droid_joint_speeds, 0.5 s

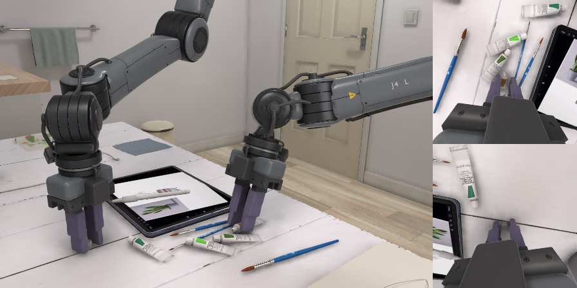R joints 21 6 -6 58 -34 -75 -55, 520 -228 14, 0 0 -100, 100 4 0, 23. L joints 9 12 -70 88 12 -68 47, 327 -44 18, 34 -8 -94, -23 -97 0, 21. Torso joints 553. Base. Camera 902 287 363, -80 -53 -29, -56 83 0

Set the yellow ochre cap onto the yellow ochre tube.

[0.00, 0.00, 0.01, 0.02, -0.01, -0.02, 0.00, 0.91, 0.00, 0.01, 0.00, 0.02, 0.00, -0.01, 0.00, 0.82, 0.000, 0.000, 0.000, 0.000]
